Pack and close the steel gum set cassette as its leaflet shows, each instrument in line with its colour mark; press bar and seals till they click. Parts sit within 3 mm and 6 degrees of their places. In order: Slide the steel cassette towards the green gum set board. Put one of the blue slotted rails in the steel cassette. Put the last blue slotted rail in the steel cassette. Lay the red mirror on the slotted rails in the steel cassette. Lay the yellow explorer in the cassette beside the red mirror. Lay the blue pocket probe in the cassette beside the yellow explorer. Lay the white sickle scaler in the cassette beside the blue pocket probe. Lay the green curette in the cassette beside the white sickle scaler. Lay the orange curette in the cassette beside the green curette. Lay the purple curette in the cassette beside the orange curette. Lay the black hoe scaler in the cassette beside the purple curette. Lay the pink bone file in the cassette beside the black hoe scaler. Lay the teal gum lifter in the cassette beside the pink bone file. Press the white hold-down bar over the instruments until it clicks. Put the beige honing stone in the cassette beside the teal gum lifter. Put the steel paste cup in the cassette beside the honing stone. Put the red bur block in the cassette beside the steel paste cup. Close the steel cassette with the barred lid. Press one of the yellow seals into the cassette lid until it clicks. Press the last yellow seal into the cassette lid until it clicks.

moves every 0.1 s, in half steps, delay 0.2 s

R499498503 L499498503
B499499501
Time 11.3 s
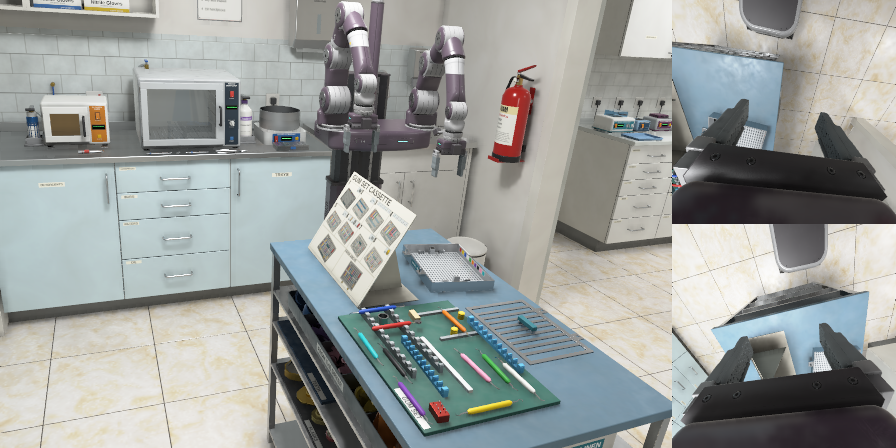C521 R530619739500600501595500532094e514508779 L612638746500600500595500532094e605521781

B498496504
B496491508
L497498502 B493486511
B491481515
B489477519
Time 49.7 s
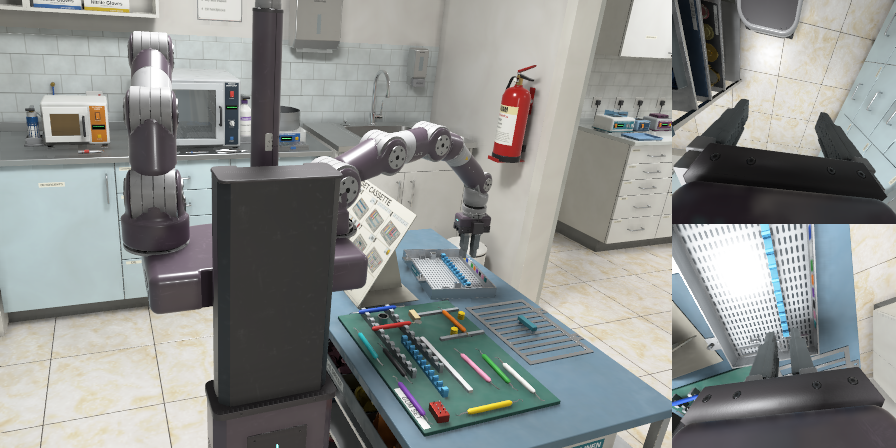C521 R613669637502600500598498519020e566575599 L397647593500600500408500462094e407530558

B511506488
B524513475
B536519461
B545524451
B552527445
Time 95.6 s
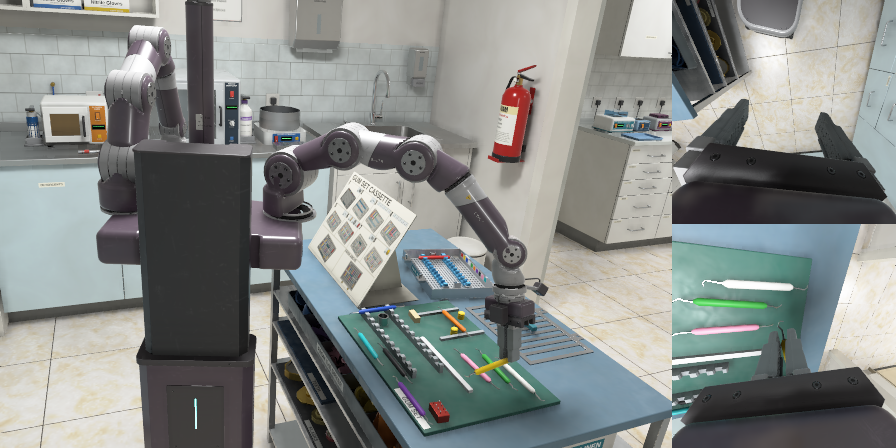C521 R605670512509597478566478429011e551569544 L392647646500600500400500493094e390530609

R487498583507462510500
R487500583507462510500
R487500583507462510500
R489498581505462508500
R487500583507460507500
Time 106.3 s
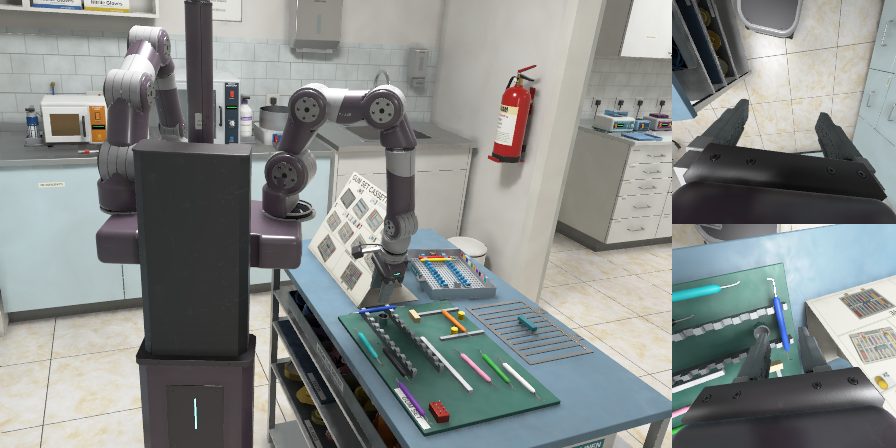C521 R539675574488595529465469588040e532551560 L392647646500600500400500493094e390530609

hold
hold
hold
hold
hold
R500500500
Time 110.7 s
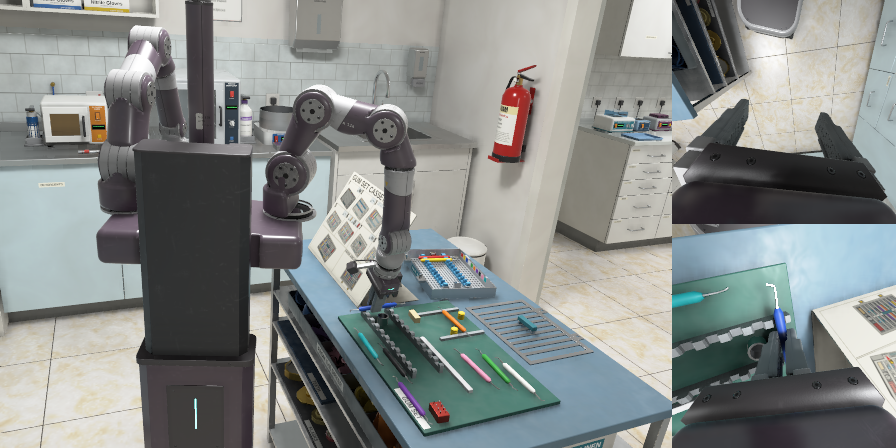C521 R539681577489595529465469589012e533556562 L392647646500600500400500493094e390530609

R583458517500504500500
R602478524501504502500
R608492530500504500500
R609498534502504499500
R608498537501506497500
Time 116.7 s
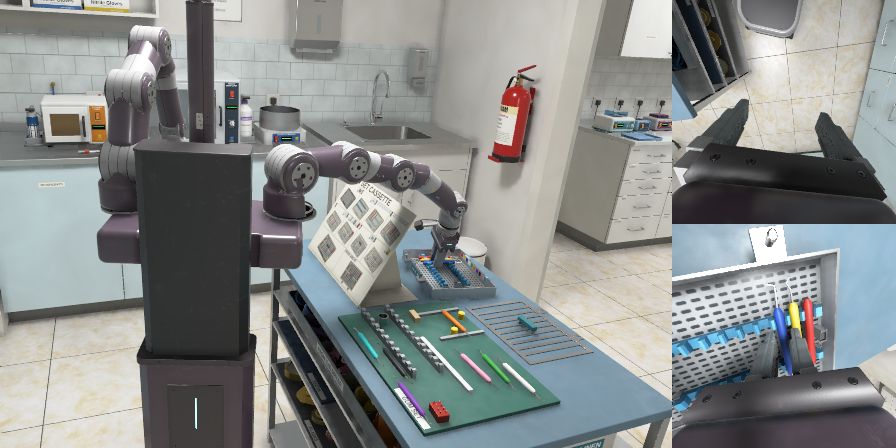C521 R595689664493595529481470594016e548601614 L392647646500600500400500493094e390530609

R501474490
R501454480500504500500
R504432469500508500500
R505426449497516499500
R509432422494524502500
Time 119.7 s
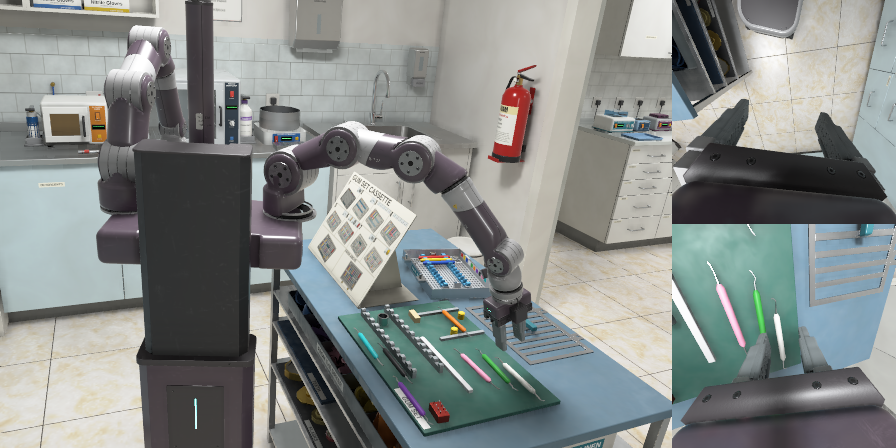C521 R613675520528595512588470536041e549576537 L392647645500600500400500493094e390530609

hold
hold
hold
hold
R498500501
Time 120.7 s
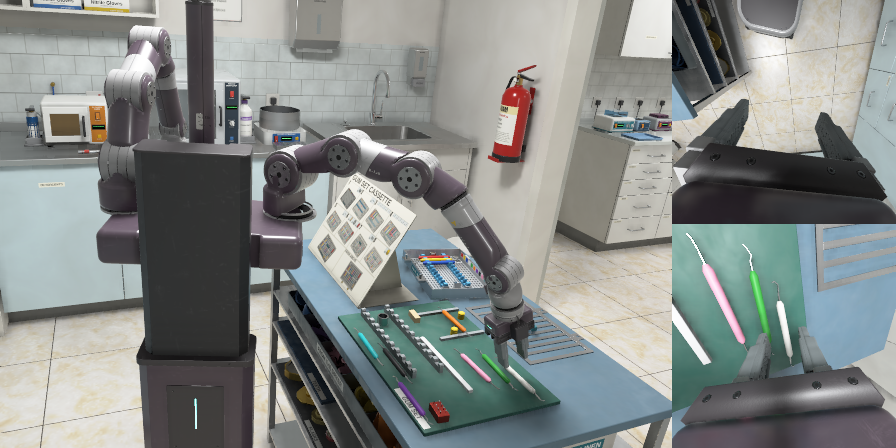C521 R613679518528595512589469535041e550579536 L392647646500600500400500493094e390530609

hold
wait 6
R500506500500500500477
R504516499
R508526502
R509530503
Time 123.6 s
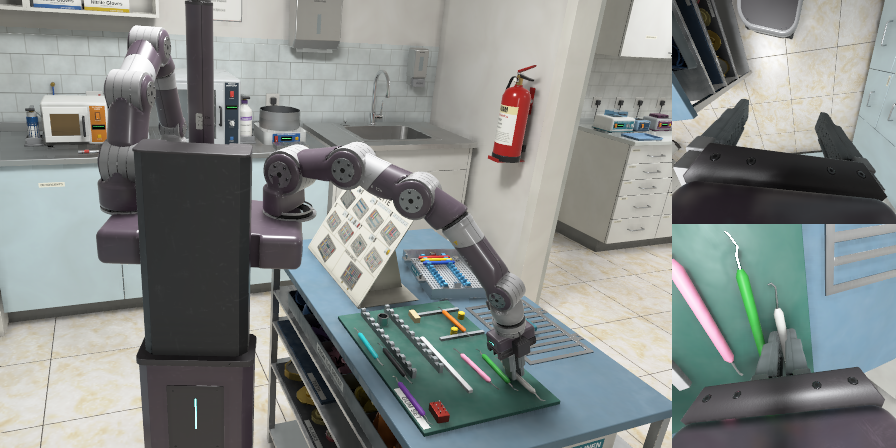C521 R617688519529595511589469535011e552590537 L392647646500600500400500493094e390530609

R496422519498488501500
R495422551498480504500
R496438584497474507500
R497460605496470505500
R496480615498468504500
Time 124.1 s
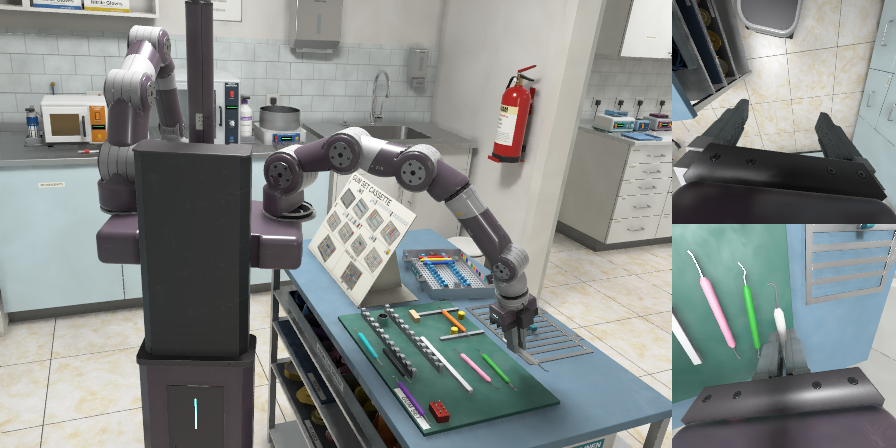C521 R616671532525596513583472549011e552573543 L392647645500600500400500493094e390530609

R496492618498468504500
R493496617499468506500
R490498616501468504500
R491498618499468503500
R490498616501470502500
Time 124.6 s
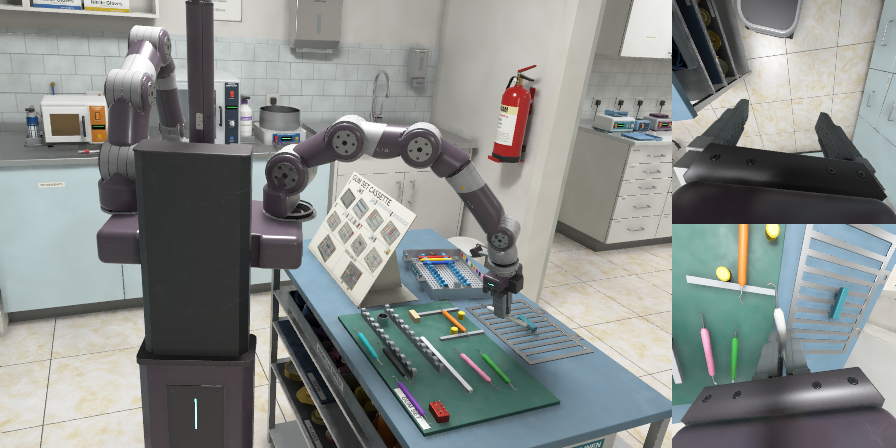C521 R615670559518597516568476570011e554567559 L392647646500600500400500493094e390530609

R489498618501470502500
R488498616501468502500
R485498615501468502500
R484496614503468501500
R482496615503468501500
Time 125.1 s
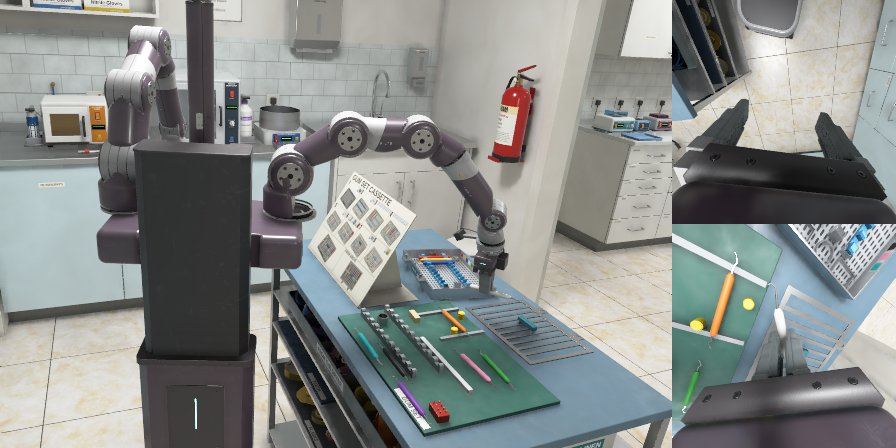C521 R611670593510597520543478587011e554567576 L392647646500600500400500493094e390530609

R479498614504468502500
R477498614504470502500
R477498614504470499500
R472498614504468499500
R471498612506468498500
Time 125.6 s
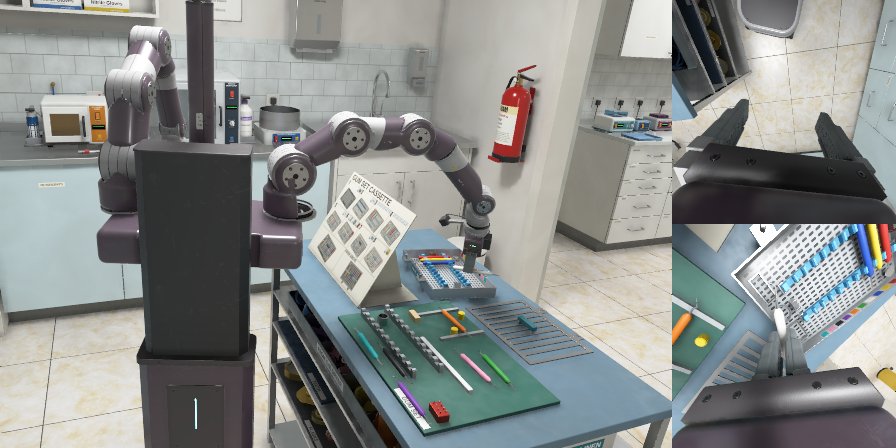C521 R606670623503597524517476596011e553570592 L392647646500600500400500493094e390530609

R470502611507468500500
R472512610507470500500
R474520606506470498500
R476534587506472498500
R482546564506478498500
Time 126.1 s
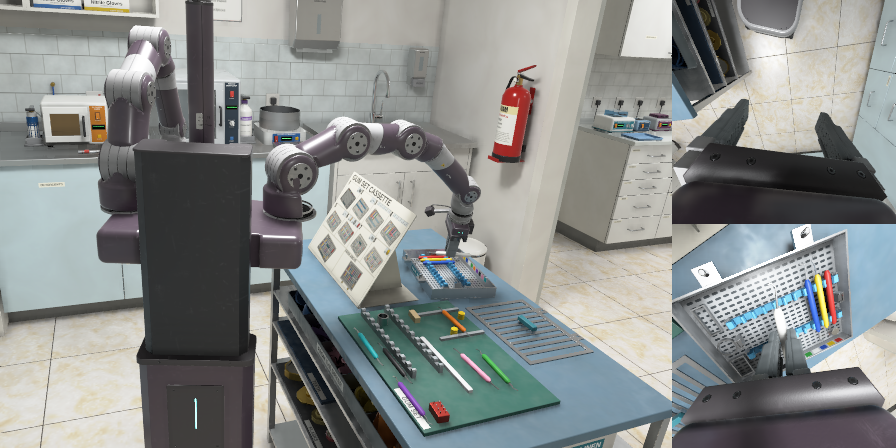C521 R599673649496596527492473596011e550579607 L392647646500600500400500493094e390530609

R489544538506488498500
R495534515
R498516501
R499504498500500500500
hold
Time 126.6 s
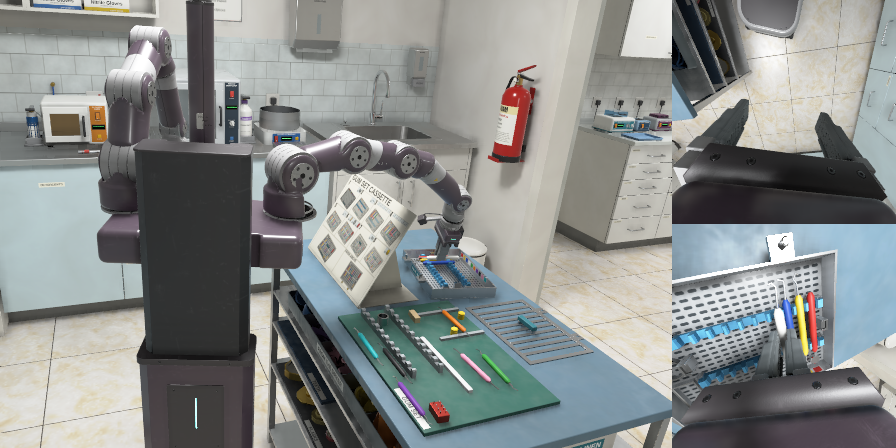C521 R597683659493595529482470594011e549592612 L392647646500600500400500493094e390530609

hold
hold
hold
R497496495
R497496492
hold
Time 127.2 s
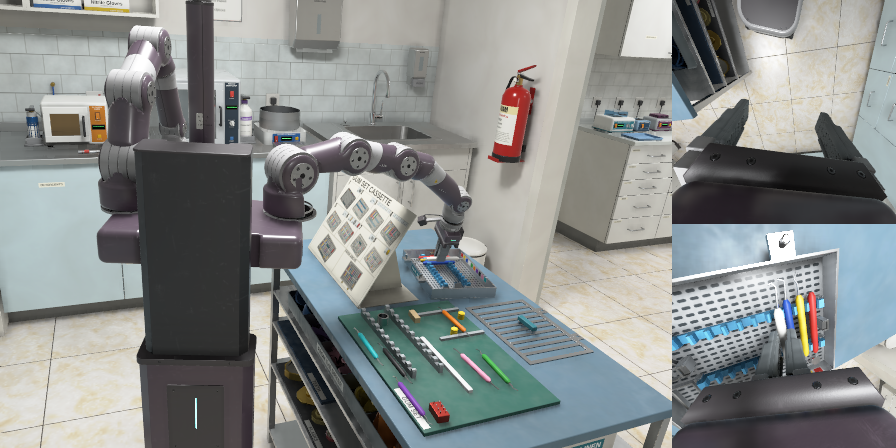C521 R597683659493595529482470594011e549592612 L392647646500600500400500493094e390530609

hold
hold
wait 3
R497500499
R496504501
R494506499502498499500
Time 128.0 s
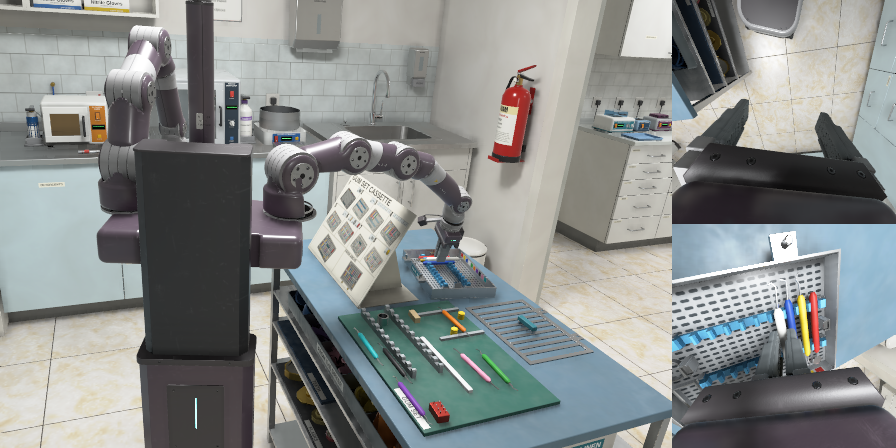C521 R597683659493595529482470594011e549592611 L392647646500600500400500493094e390530609

R494508499
R496508498
R497508499
R497508499
R496508498
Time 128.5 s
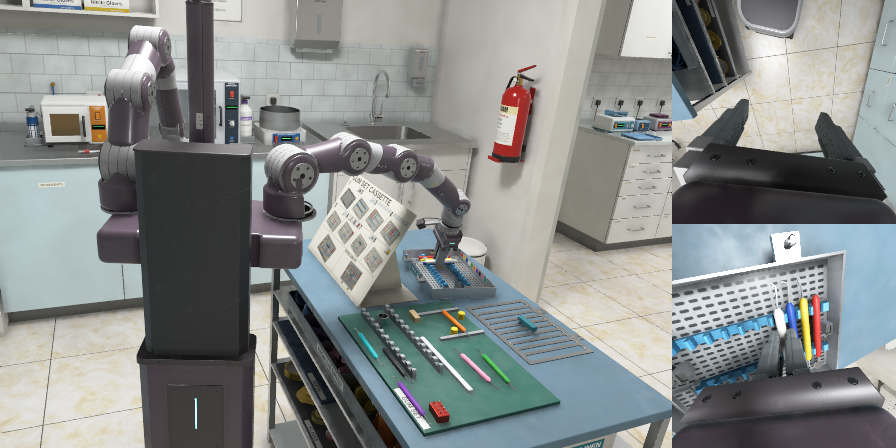C521 R596686659493595530481470593011e549594612 L392647646500600500400500493094e390530609

R498508497
R498508497
R498506497
R499500498
hold
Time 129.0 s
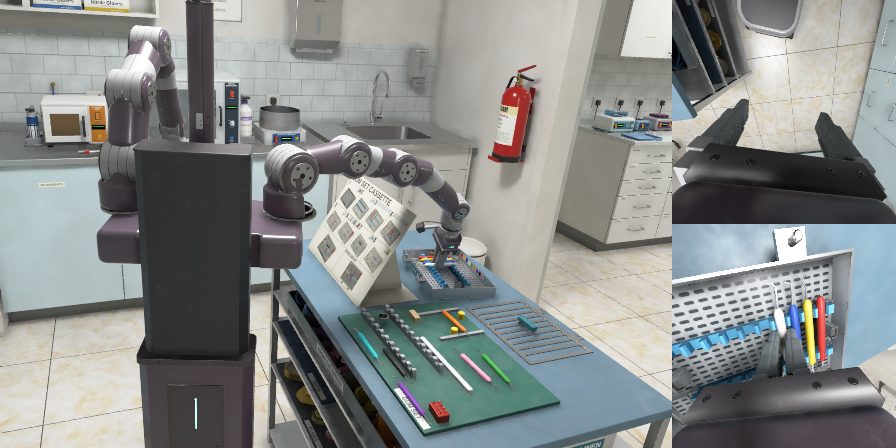C521 R596689659493595530481470593011e549597612 L392647646500600500400500493094e390530609

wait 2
R498496497500500500514
R498496497500500500505
hold
R497498499
R498490497
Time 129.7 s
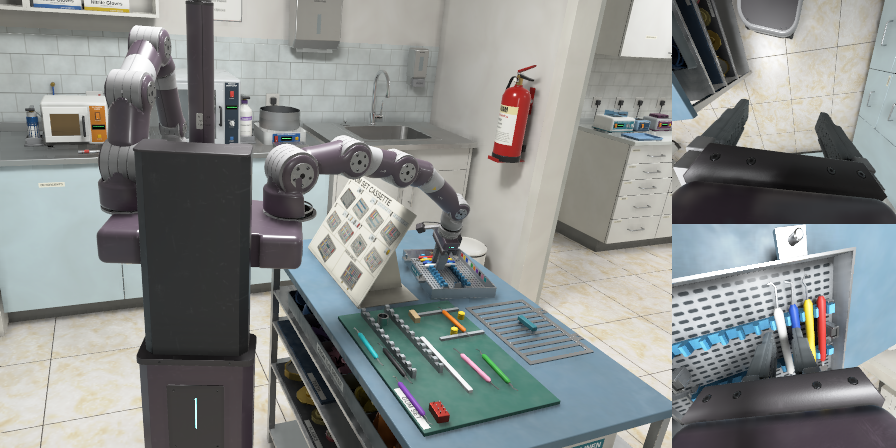C521 R596688659493595530481470593016e549597612 L392647646500600500400500493094e390530609

R499474491
R502454482500504500500
R504436469498510501500
R508428447496518501500
R510434421494526502500
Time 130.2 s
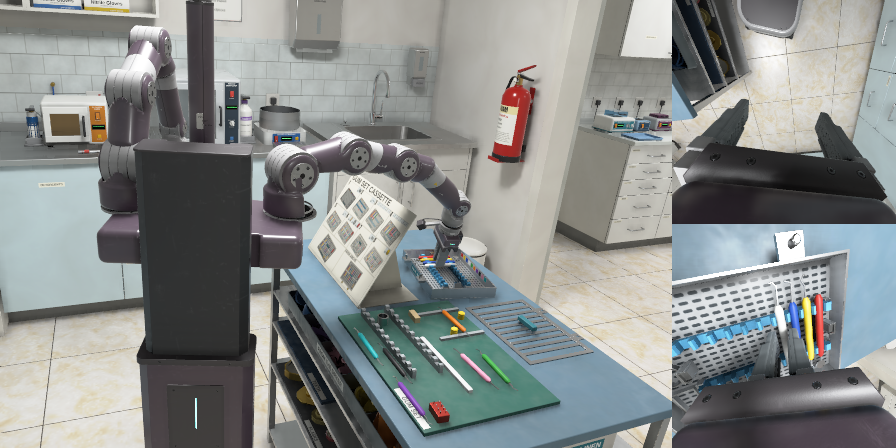C521 R597682657494595530483470594016e550587610 L392647646500600499400500493094e390530609

R513450400494532502524
R516470389494536502500
R515484385494536502500
R512494384494534502500
R511498382494534502500
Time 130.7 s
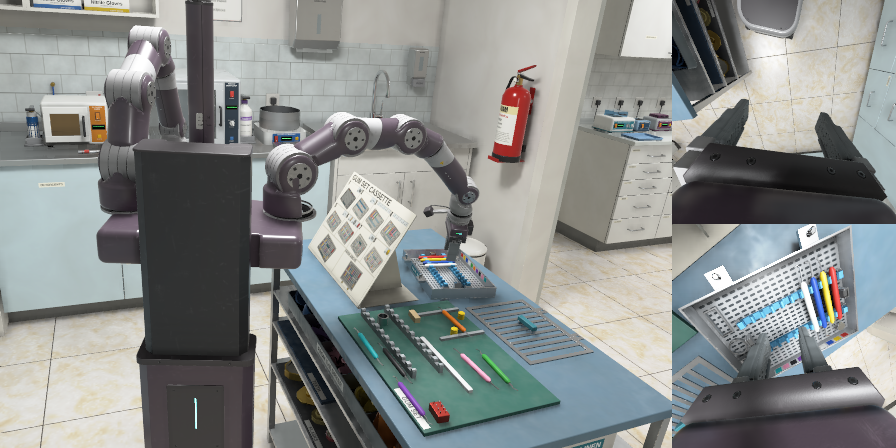C521 R601670631502597526512474596040e550569597 L392647646500600499400500493094e390530609

R510498381496536501500
R509496382497536499500
R507498383496536498500
R506498381496536498500
R503498381497536499500e504484440 Le499500498
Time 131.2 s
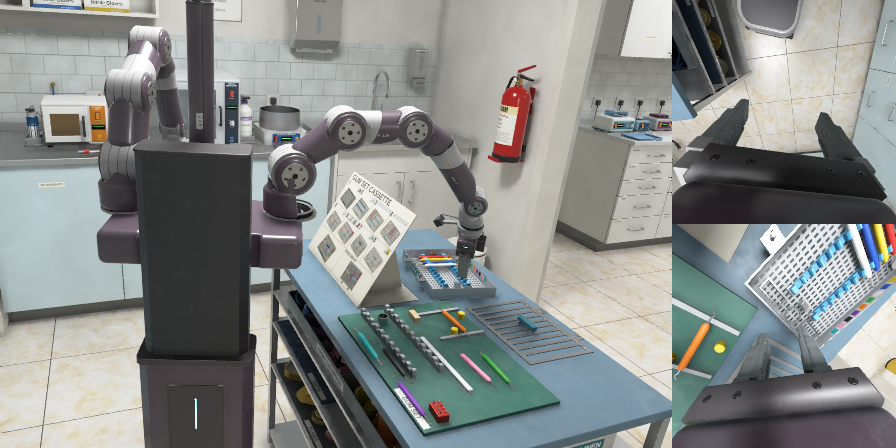C521 R604669601509597521542477588040e551563581 L392647646500600500400500493094e390530609

R500498383499536498500
R500498383499536498500
R497500382499536498500
R492498383501534497500
R490498382499536496500
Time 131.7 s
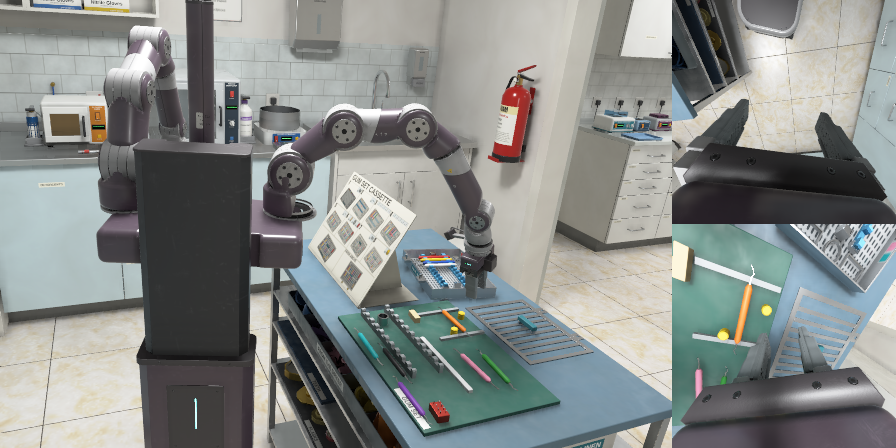C521 R605669570517597517568476570040e551560565 L392647646500600500400500493094e390531609

R490500382499536496500
R490504382502536496500
R489510385502534496500
R488522395502532496500
R491532410502530496500
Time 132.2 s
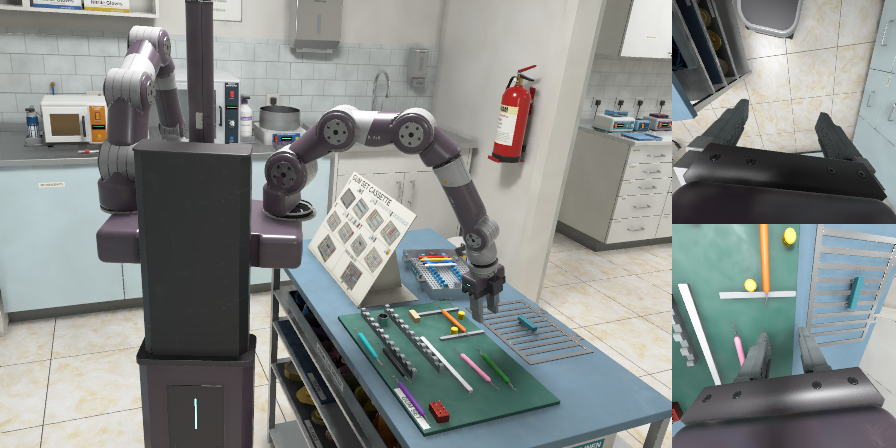C521 R603670540525596513585472545040e547561548 L392647646500600500400500493094e390531609

R493536438502522496500
R495534467
R497524488
R498510497
hold
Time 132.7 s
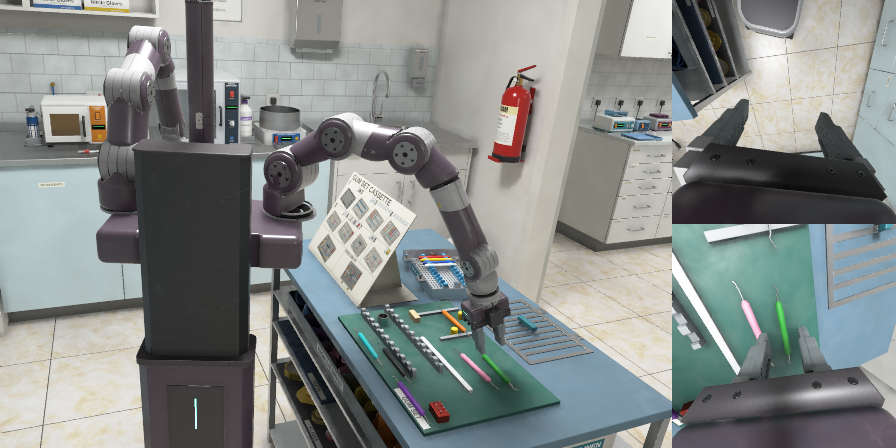C521 R602679526529595510590469531040e547569539 L392647645500600500400500493094e390530609

hold
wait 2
R498498501
R499498503
hold
hold
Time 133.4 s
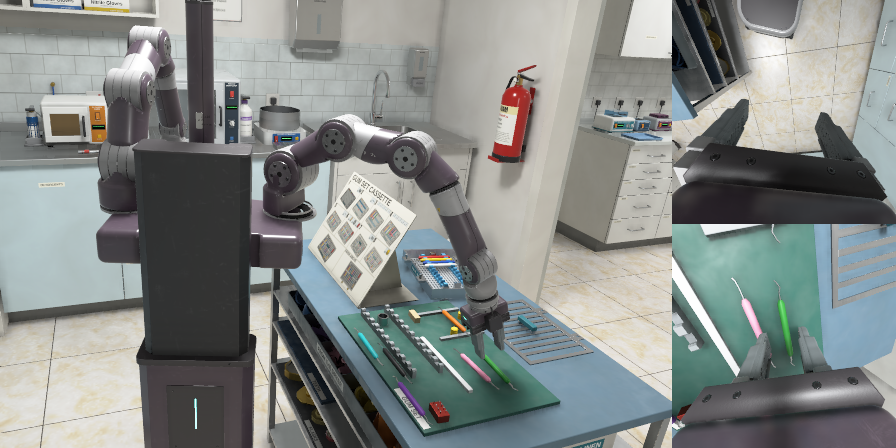C521 R602679526529595510590470531040e547570539 L392647646500600500400500493094e390530609

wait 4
R501508502500500500478
R504518502
R507526503
R509530503
R509530503
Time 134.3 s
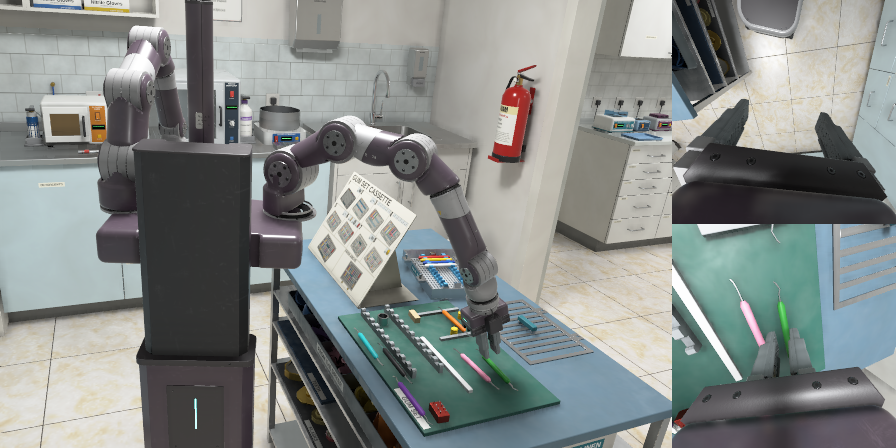C521 R603682526529595510590470531018e548573539 L392647646500600500400500493094e390530609

R509528503
R507520503
R501512502
R500504500
hold
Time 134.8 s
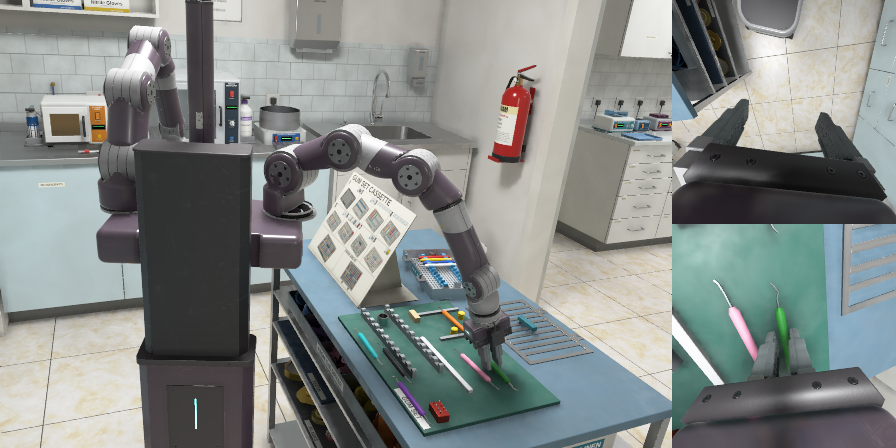C521 R606689527528595510590470531018e550580539 L392647646500600500400500493094e390530609

hold
hold
R498502501500500500482
hold
hold
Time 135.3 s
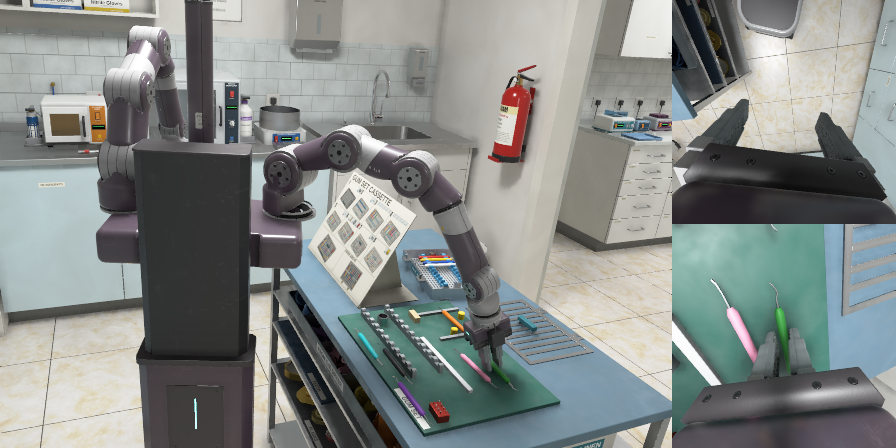C521 R606690527529595510590470531012e550580540 L392647646500600500400500493094e390530609

hold
hold
hold
R497486499
R497468502
R498440508498496501500
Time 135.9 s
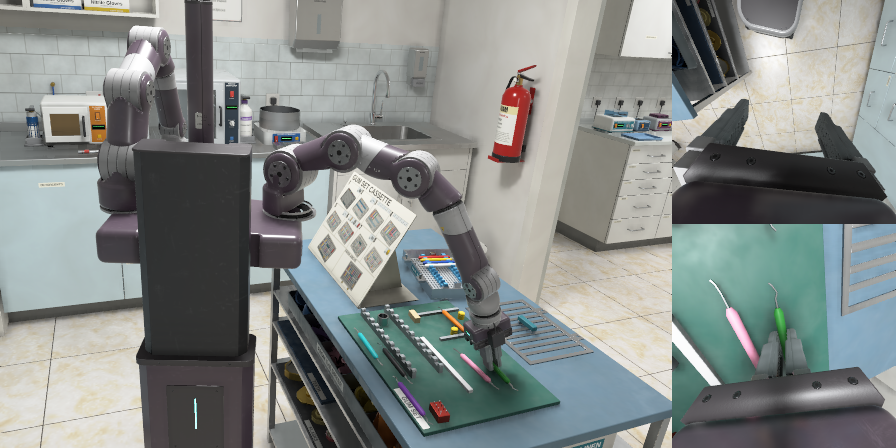C521 R606689527529595510590470531011e550580540 L392647646500600500400500493094e390531609

R498422518497490502500
R500422548498478504500
R503438582496470505500
R506460604496466505500
R505480614497464507500
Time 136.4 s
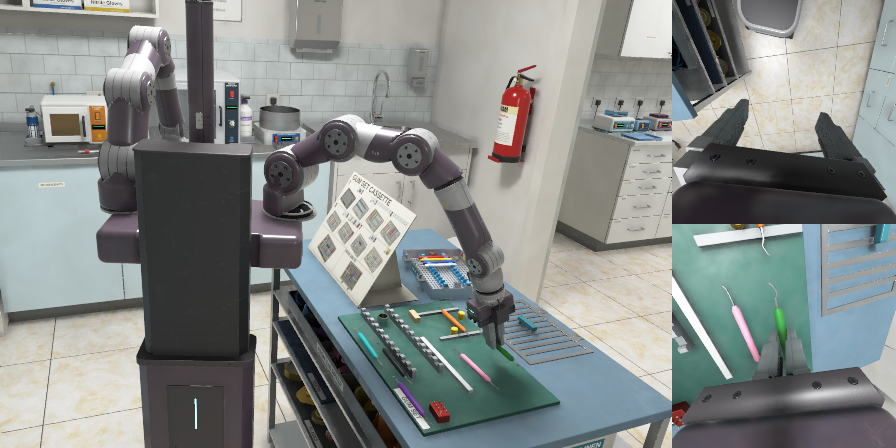C521 R606672537526596511586472544011e549564546 L392647645500600500400500493094e390530609

R505492617499464506500
R504496615499464503500
R502496616499464503500
R499496615499464503500
R498498616501464502500
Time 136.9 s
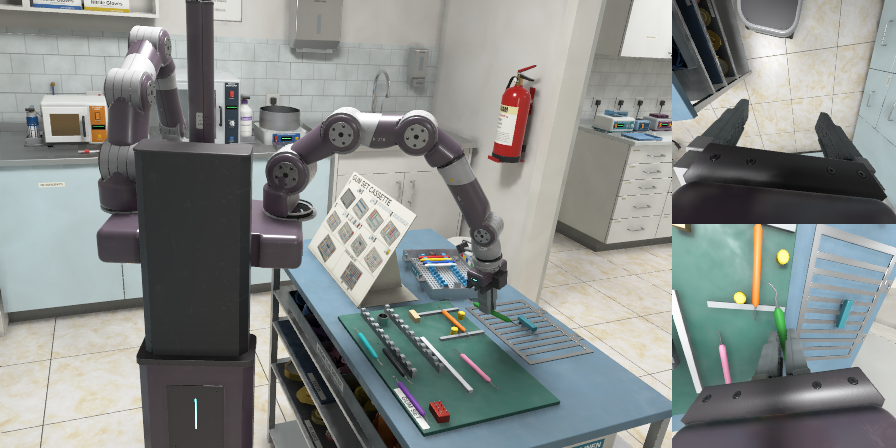C521 R607670563518597515570477567011e552562563 L392647646500600500400500493094e390530609

R498498616502464503500
R493498617502464503500
R492498615503464501500
R490498616504464499500
R487498614504464502500
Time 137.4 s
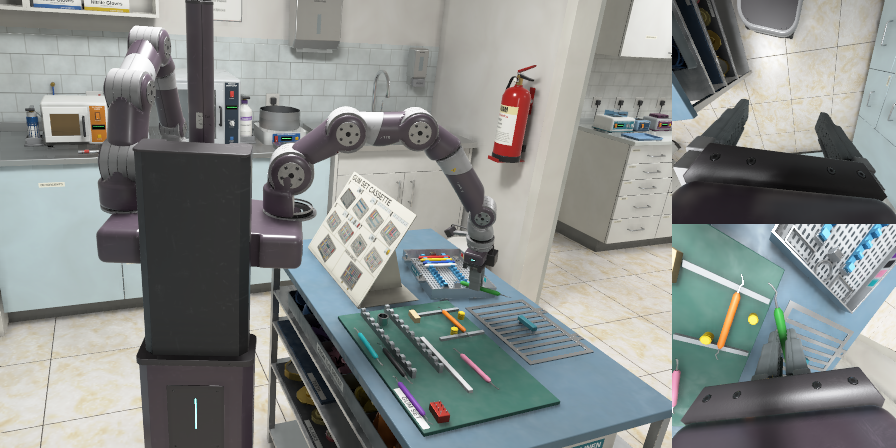C521 R606670594510598519546478586011e553564580 L392647646500600500400500493094e390530609

R484498614504464502500
R482498615504464499500
R479500614506464498500
R478502612507464500500
R478510612507464500500
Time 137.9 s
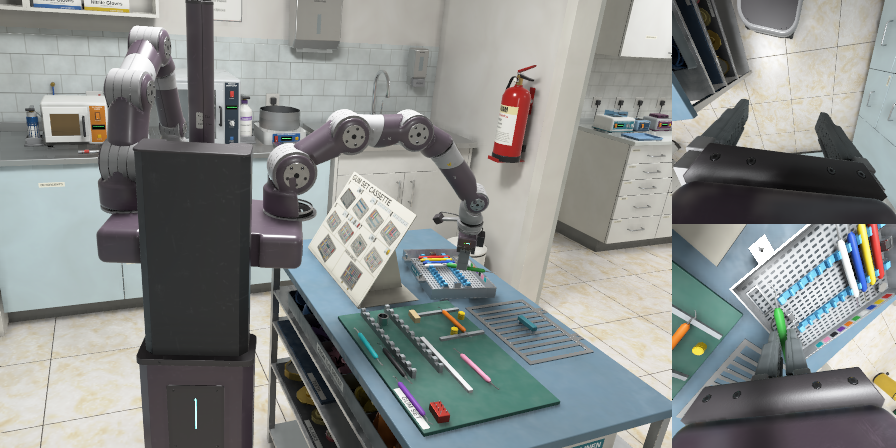C521 R602670627501597524513476596011e552569596 L392647646500600500400500493094e390530609

R479522607508466497500
R482536589508470497500
R486546566508474497500
R491544537506484498500
R495534515
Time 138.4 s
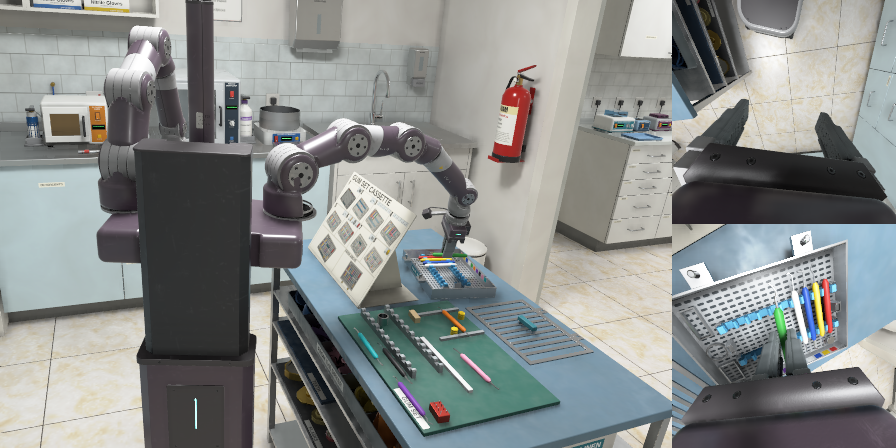C521 R598678652494596528485471595011e550584608 L392647646500600500400500493094e390530609

R498516504
R497504499
hold
hold
hold
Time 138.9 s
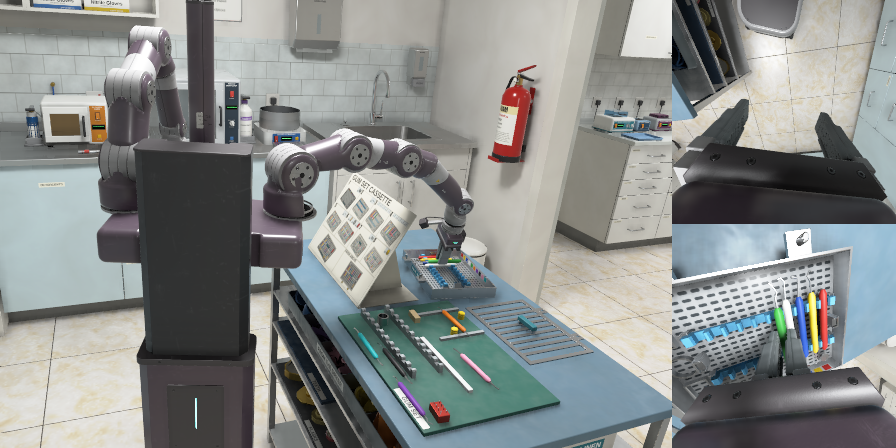C521 R597683654494595530482470594011e550589609 L392647646500600500400500493094e390530609

hold
R498496497
R498496494
hold
hold
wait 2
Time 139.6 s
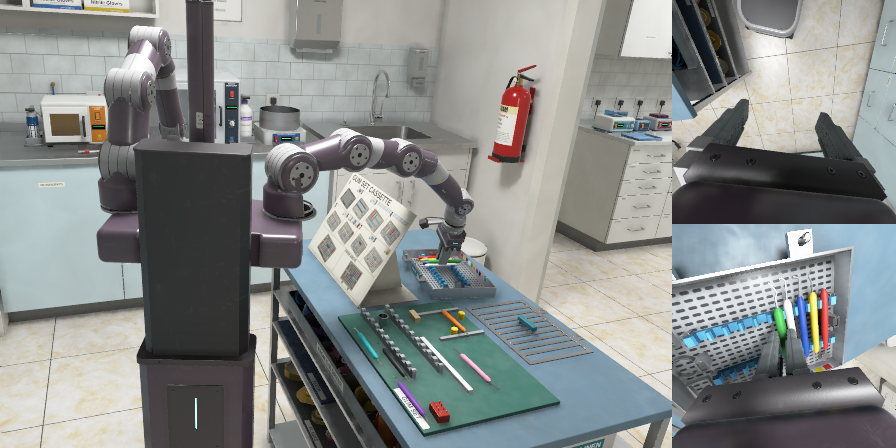C521 R597683654494595530482470594011e550589609 L392647646500600500400500493094e390530609

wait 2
R497500499
R497504499500498500500
R497506499
R499506498500498500500
R498506497
R498508497
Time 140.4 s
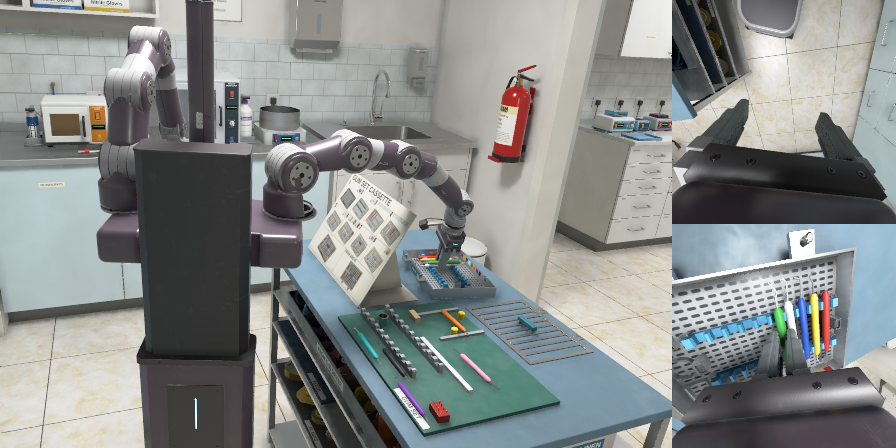C521 R597684654493595529481470594011e550591609 L392647646500600500400500493094e390530609

R499508498
R497506499
R497506499
R499508498
hold
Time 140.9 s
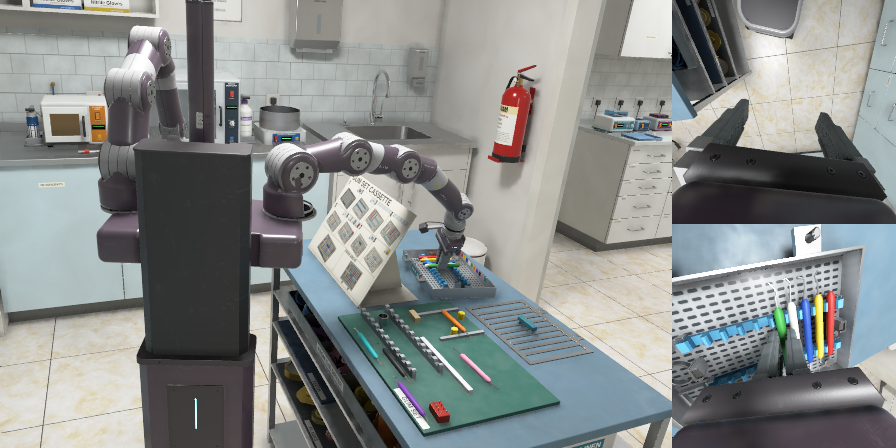C521 R597687654493595529481470594011e550594609 L392647646500600500400500493094e390530609

R498502497
hold
hold
hold
R496496498500500500515
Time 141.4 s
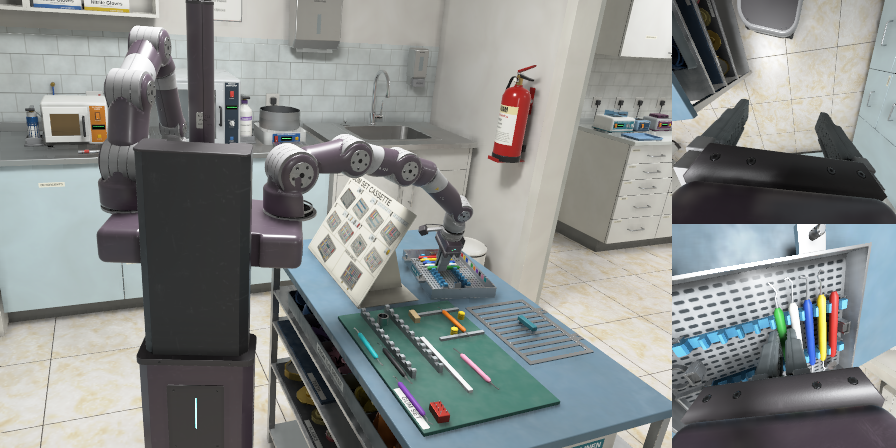C521 R597689654493595529481470593011e550595609 L392647646500600500400500493094e390530609

R496496498500500500505
hold
R499498498
R499490496
R499476491
R502456482502504499500
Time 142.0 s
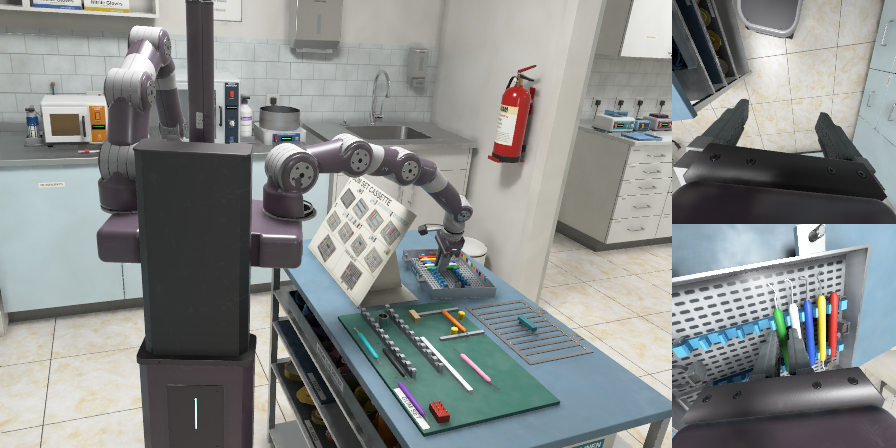C521 R597688654493595529481470594016e550595609 L392647646500600500400500493094e390530609

R507438474499510498500
R511434459494518499500
R520440444489526495500
R527454432485532491524
R529468428482532490500
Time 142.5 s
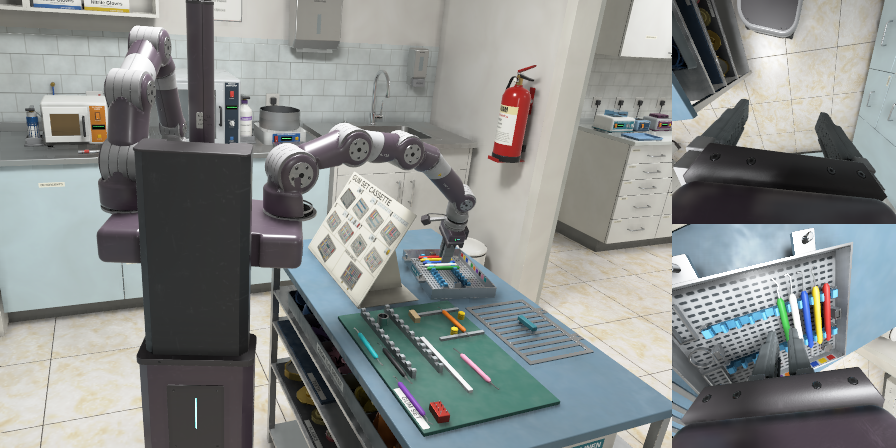C521 R600676647497596528490472596016e550578605 L392647646500600499400500493094e390530609

R532478424482532490500
R532488421481532489500
R534492418483534489500
R536496412490536492500
R534496413498536489500
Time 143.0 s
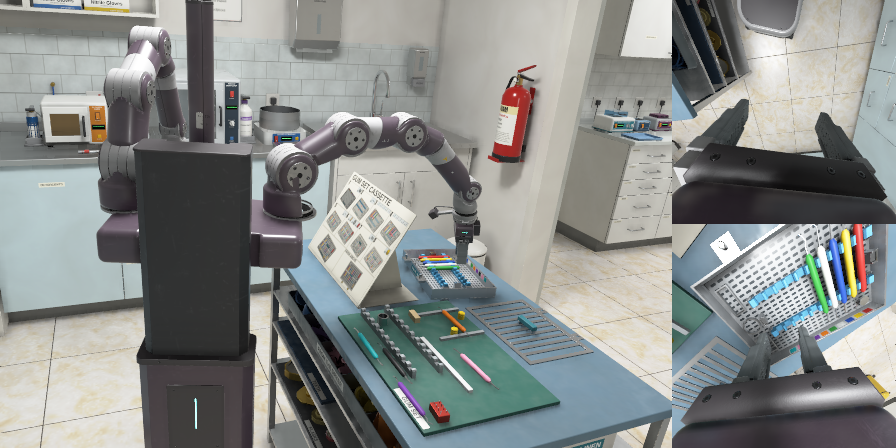C521 R609670626514599510519488597040e551570600 L392647646500600499400500493094e390530609

R531496420503532483500
R526494430509526477500
R521494445510522472500
R516494456510518467500
R514494460510514465500
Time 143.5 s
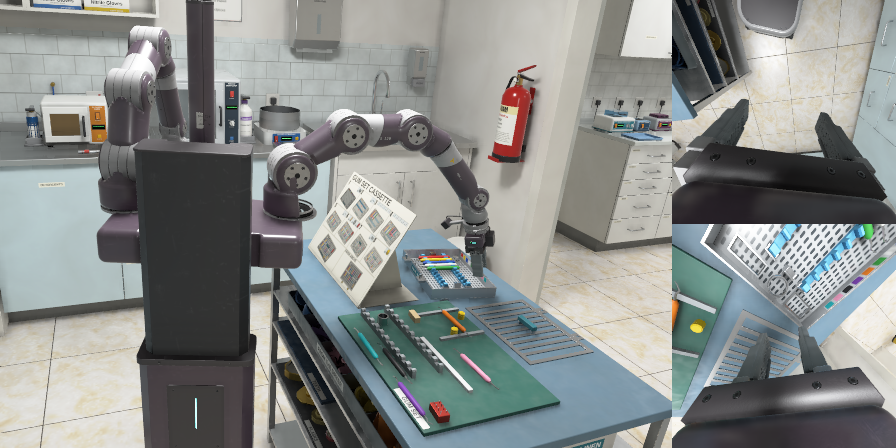C521 R617669607532594509542478588040e551566590 L392647646500600500400500493094e390531609

R511494459511514466500
R509492456511516466500
R504492445510518472500
R496494428510524479500e502496467 Le499500498
R481496424512526492500
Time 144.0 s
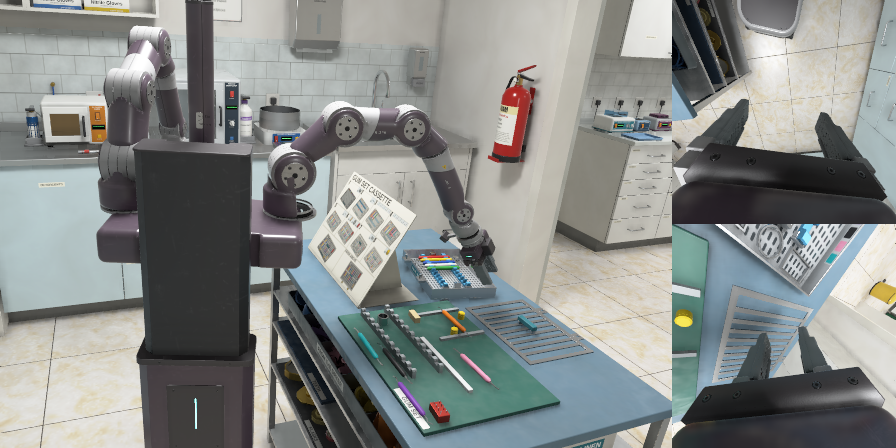C521 R620668598557581511544458579040e549563583 L392647646500600500400500493094e390531609

R459500427513526508500
R445502443513524520500
R440504460513522527500
R442504474514520532500
R442506481512518533500
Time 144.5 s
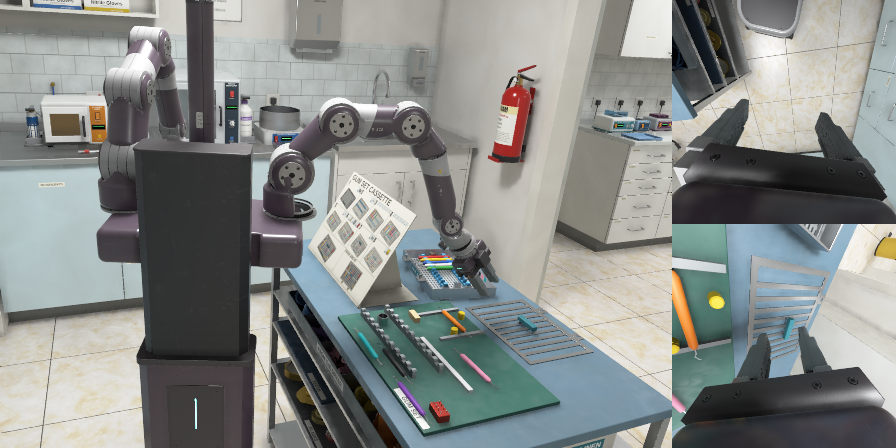C521 R612668581557582507562452562040e548558575 L392647646500600500400500493094e390531609

R439508480509518532500
R434512479511520531500
R432520477512522526500
R438532479509524518500
R453536483505518508500
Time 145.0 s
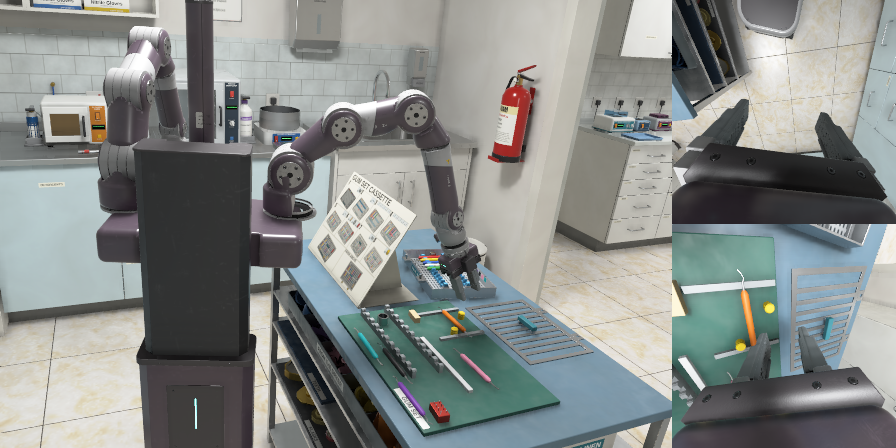C521 R594671575532594509585467542040e551552570 L392647646500600500400500493094e390531609

R473534492502508503500
R486524497
hold
hold
hold
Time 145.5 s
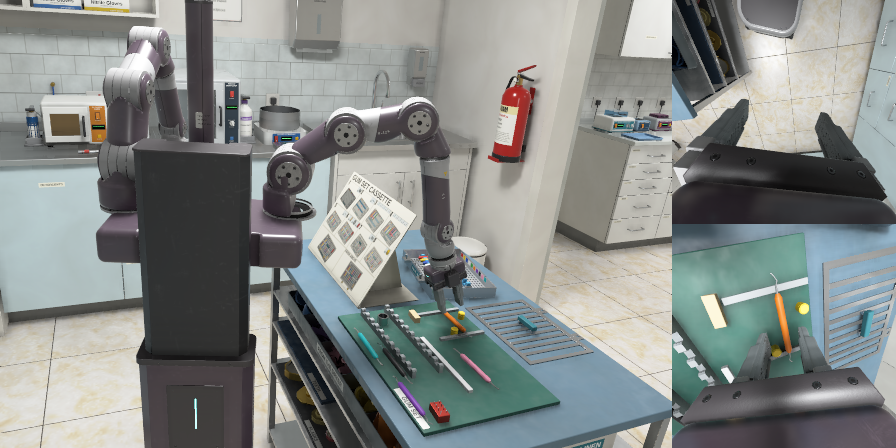C521 R588678572529595509589470534040e552557568 L392647646500600500400500493094e390531609

hold
hold
hold
R498500501
hold
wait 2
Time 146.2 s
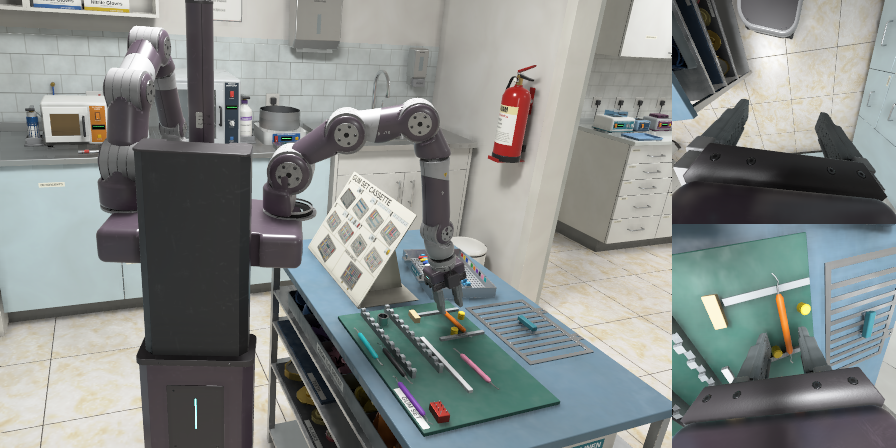C521 R588679572529595509589470534040e552557568 L392647646500600500400500493094e390531609

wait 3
R502506499499502498478 Le500506493
R506514498
R508522497
R511528498
R507532500
R507526503
